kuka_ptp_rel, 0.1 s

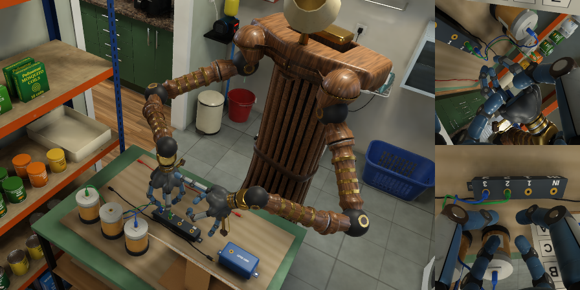R joints 31 72 -85 97 72 -92 5, 703 -52 178, 5 8 -100, 52 85 10, 44, tips 0 -32 178, 31 0 178, 0 31 178, -31 0 178. L joints 64 56 -84 117 77 -56 -113, 692 86 270, 38 -74 -56, 91 41 7, 29, tips 0 24 163, 146 0 157, 0 -24 163, -146 0 158. Torso joints 440. Base. Camera 1339 731 1364, -58 -50 -65, -71 69 11

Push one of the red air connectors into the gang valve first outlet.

R: PTP_REL {A1 -0.63, A2 0.18, A3 0.42, A4 -1.82, A5 0.08, A6 0.19, A7 -1.22}
R: GRIP(56.4)
L: PTP_REL {A1 0.44, A2 0.69, A3 -0.87, A4 1.65, A5 -1.49, A6 -1.57, A7 2.21}
